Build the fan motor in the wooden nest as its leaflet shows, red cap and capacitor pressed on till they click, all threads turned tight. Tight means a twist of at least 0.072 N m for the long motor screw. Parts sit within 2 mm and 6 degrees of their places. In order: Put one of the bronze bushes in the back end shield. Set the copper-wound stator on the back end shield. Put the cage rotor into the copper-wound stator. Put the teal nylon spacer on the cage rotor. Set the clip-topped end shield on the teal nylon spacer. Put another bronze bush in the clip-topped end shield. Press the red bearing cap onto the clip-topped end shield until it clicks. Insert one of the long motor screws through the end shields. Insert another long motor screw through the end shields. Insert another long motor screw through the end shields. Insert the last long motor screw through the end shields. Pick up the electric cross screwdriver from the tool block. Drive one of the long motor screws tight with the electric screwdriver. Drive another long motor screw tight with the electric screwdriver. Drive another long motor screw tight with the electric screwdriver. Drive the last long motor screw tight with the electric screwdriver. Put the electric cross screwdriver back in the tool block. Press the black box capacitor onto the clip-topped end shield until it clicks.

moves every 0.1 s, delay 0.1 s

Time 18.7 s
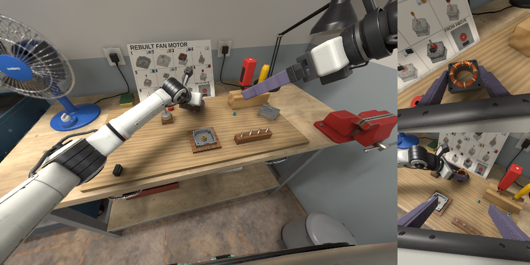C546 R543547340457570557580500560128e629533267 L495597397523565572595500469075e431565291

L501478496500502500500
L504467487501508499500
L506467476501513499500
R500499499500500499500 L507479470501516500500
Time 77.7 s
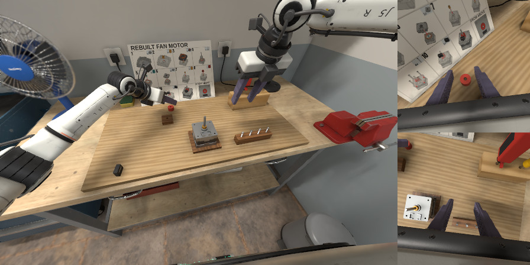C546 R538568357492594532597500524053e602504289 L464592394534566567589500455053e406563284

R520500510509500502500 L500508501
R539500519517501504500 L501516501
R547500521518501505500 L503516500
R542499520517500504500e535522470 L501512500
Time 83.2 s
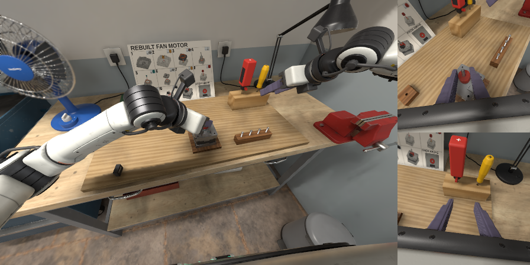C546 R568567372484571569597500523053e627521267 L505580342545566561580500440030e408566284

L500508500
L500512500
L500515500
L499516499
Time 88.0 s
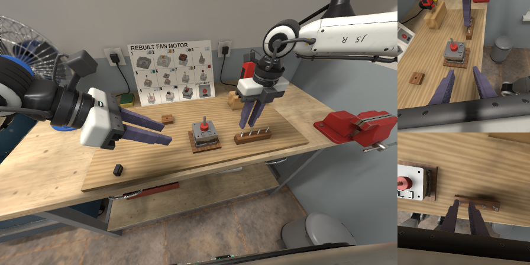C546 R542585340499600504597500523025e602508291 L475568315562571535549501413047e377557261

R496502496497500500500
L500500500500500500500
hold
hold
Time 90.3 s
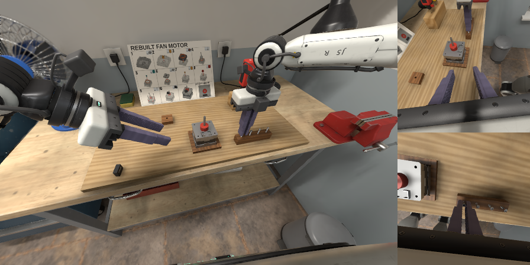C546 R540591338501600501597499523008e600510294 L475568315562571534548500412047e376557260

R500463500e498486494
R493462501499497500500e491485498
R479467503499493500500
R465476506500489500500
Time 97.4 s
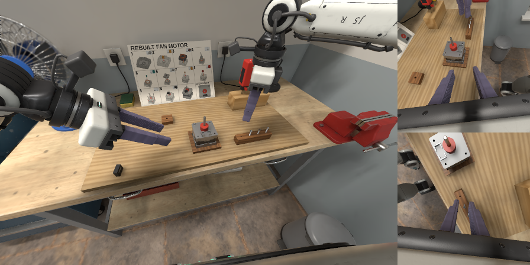C546 R543576341500600501533499594025e599509294 L475568315562571534548500412047e376557260

R512525499e508508497
R504517500500499500500
R501508500
hold
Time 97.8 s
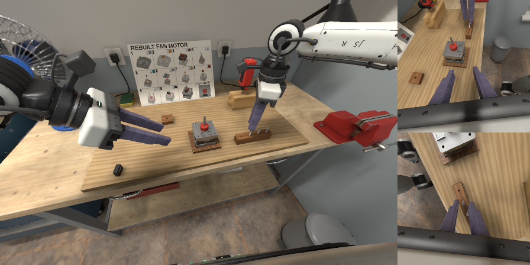C546 R548585341500600500528500596025e605514292 L475568315562571534548500412047e376557260

hold
R500500500
R500501500
R500508500
R501515500
R501515500
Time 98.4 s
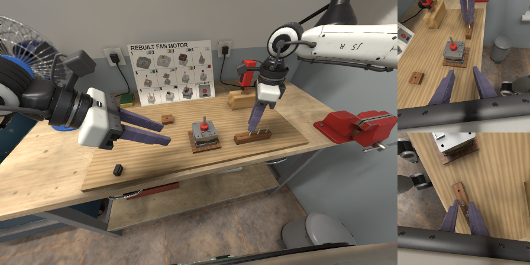C546 R548587341500600500529500596025e605514292 L475568315562571534548500412047e376557260

R500511500
R500506500
hold
hold
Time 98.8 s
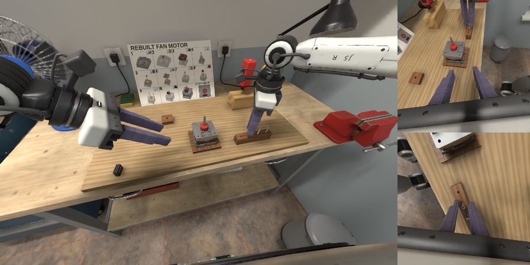C546 R548592341500600500529500596025e605517293 L475568315562571534548500412047e376557260

R500500500500500500475
hold
hold
hold
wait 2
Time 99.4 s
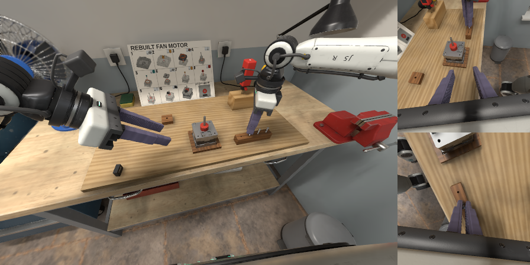C546 R548592341500600500529500596008e605517293 L475568315562571534548500412047e376557260

R500498500
R500487500
R499475500
R500465500
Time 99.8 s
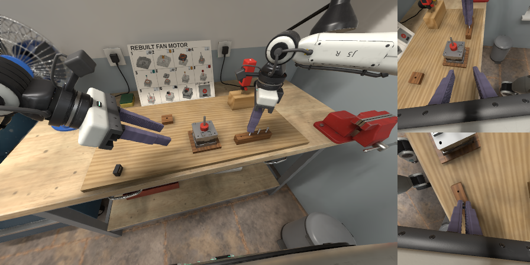C546 R548588341500600500529500596008e605516292 L475568315562571534548500412047e376557260

R497458499
R487459497500496500500e488480500
R475465495500492500500
R462480492499489499500
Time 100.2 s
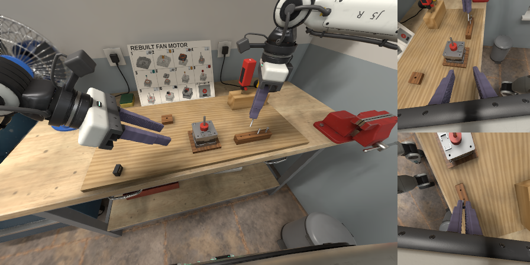C546 R544570340500600501525499597008e602509291 L475568315562571534548500412047e376557260

R452494490499486500500
R447502489500484500500
R446502489501484500500
R446502489500484501500e461495513
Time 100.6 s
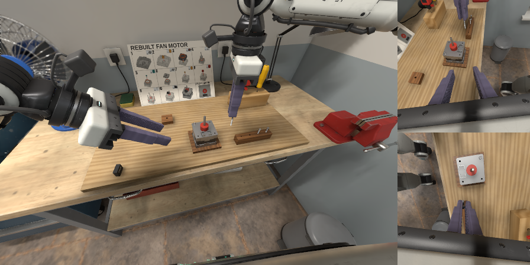C546 R519567335501600500500500600008e585504299 L475568315562571534548500412047e376557260

R447503489500485501500e461497511
R454506491500487501500e465500509
R463509493500489501500
R478512496500493501500
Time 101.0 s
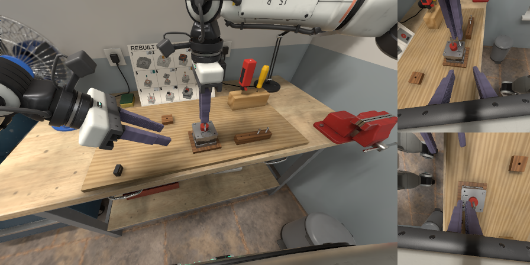C546 R501570331501600500481500598008e572504303 L475568315562571534548500412047e376557260

R492513498
R499508499
R500503500
hold
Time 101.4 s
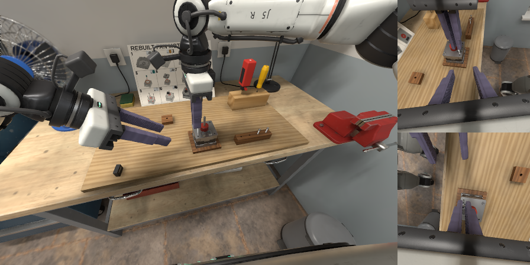C546 R497574331500600500477500597008e567506304 L475568315562571534548500412047e376557260

hold
R500501501
R500502501
R500503501
R501503500
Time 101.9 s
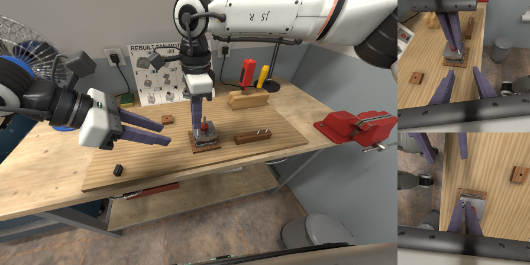C546 R497575331500600500477500597008e567506305 L475568315562571534548500412047e376557260

R501504500
R500504500
hold
hold
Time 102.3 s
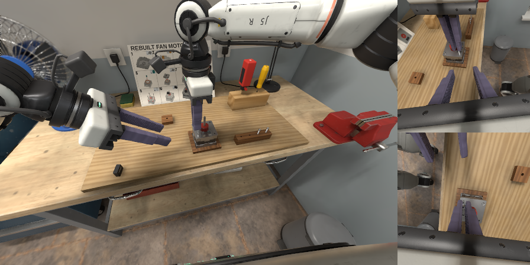C546 R497576331500600500477500597008e567507305 L475568315562571534548500412047e376557260

hold
R500510500
R500519500
R500521500
R500518500
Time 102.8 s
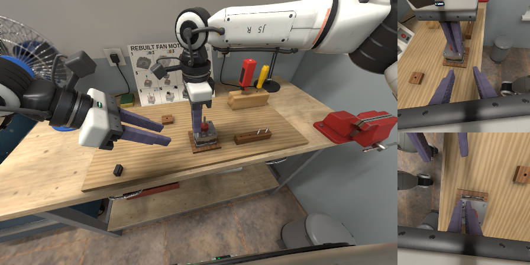C546 R497580331500600500477500597008e567509306 L475568315562571534548500412047e376557260

R500514499
R500510500
R500505500
hold
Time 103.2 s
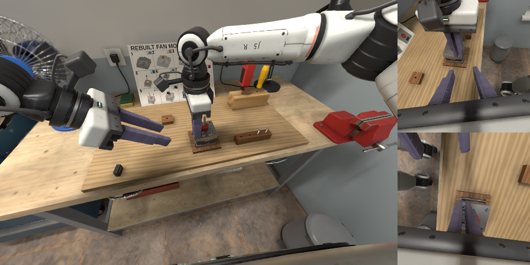C546 R497587331500600500477500597008e568512307 L475568315562571534548500412047e376557260

hold
R500500500500500500517
hold
hold
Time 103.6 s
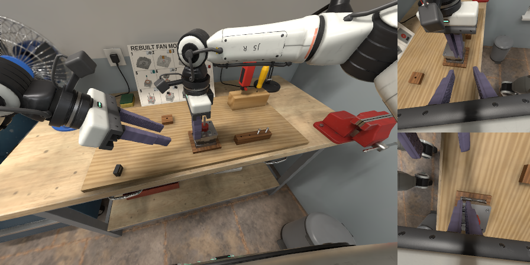C546 R497587331500600500477500597010e568512307 L475568315562571534548500412047e376557260

hold
hold
hold
R500489500
R501477501
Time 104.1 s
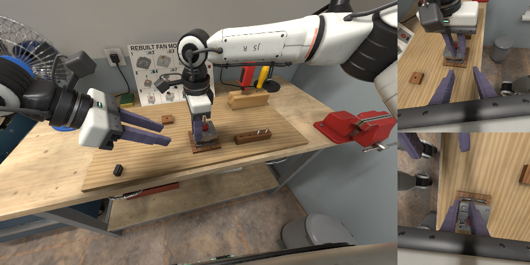C546 R497585331500600500477500597025e568511306 L475568315562571534548500412047e376557260

R504467501500499500500
R510463502500498500500
R521468504500497500500e516485491
R533477506500496500500
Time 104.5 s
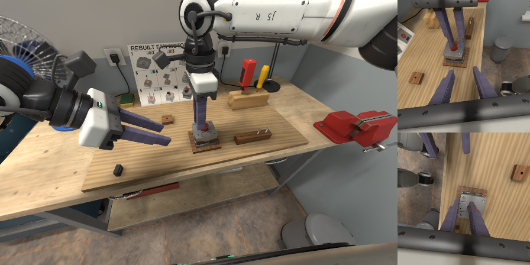C546 R502571332500600500475500597025e572505303 L475568315562571534548500412047e376557260

R541491508500495500500
R545505509500495500500
R547514510500495499500
R547517509500494499500
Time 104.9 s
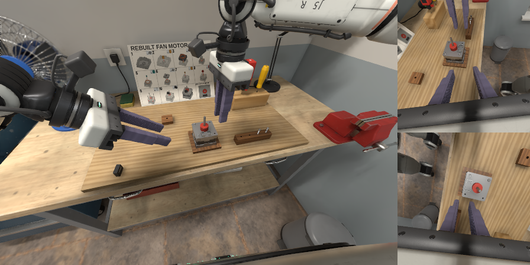C546 R519570335499600500468499595025e584506301 L475568315562571534548500412047e376557260

R546518509499494499500
R546518509499495499500e530512487
R545518509500495500500e528511486
R543517509500494500500e526512486
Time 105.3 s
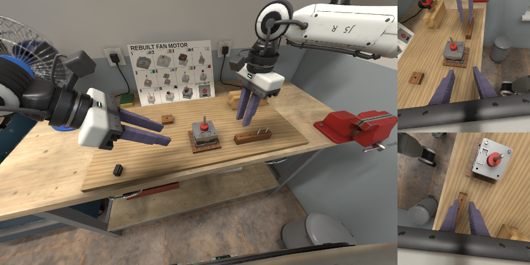C546 R542579339499600500459500591025e602514294 L475568315562571534548500412047e376557260

R539515508500495499500
R532512506500496499500
R522509504
R514506503500499500500
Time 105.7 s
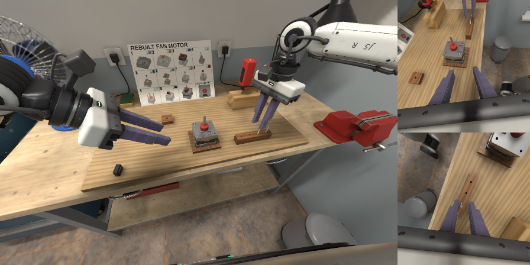C546 R556584342500600500453500588025e609518289 L475568315562571534548500412047e376557260

R507503502
hold
hold
hold
hold
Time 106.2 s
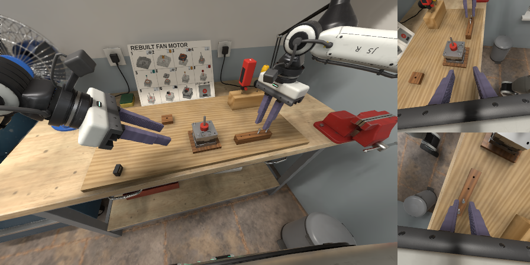C546 R558585343500600500453500588025e610519289 L475568315562571534548500412047e376557260

hold
R500499500
hold
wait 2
R500508500
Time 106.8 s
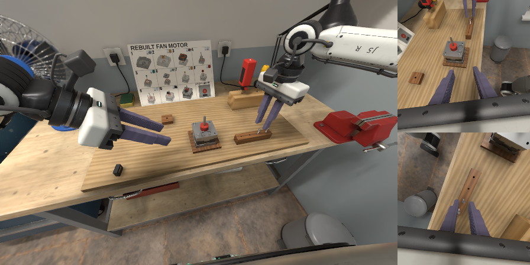C546 R558585343500600500453500588025e610519289 L475568315562571534548500412047e376557260

R500515500
R500516500
R499511500
R500506499
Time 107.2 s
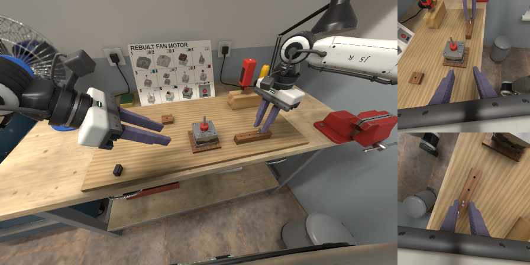C546 R558590343500600500453500588025e610521289 L475568315562571534548500412047e376557260

hold
hold
hold
R499500500501499500475
hold
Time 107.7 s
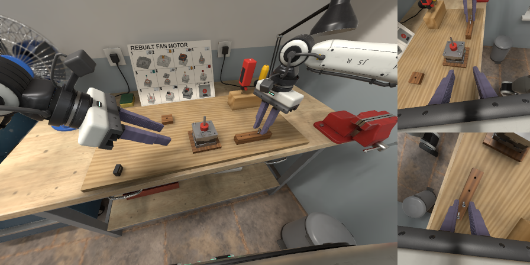C546 R558591342500600500453500588025e611521289 L475568315562571534548500412047e376557260

R500499500500500500500
hold
R500500501
hold
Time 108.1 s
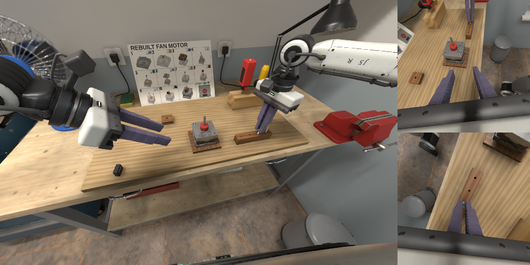C546 R558591342500600500453500588008e611521289 L475568315562571534548500412047e376557260

R500494500
R500484500
R500473500
R499465499
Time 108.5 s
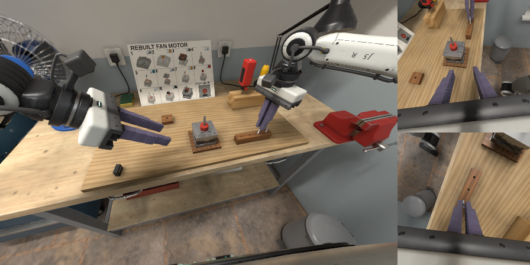C546 R558587343500600500453500588008e611520289 L475568315562571534548500412047e376557260

R491464501500497499500e490482503
R477471503500493499500
R464480505500489500500
R455490507499486500500
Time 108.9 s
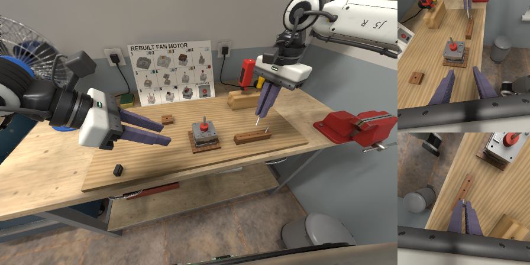C546 R551573343500600500446500584008e606514291 L475568315562571534548500412047e376557260

R452496507500485500500
R450497507501485500500
R451496507501485501500e460494516
R451496507500485501500e458495514
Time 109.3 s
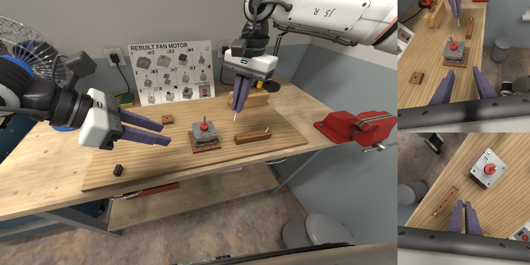C546 R529570347501600500428501570008e590511300 L475568315562571534548500412047e376557260

R456499507500486500500e460499512
R464504505501488500500e468502509
R475508504501492501500
R488511502
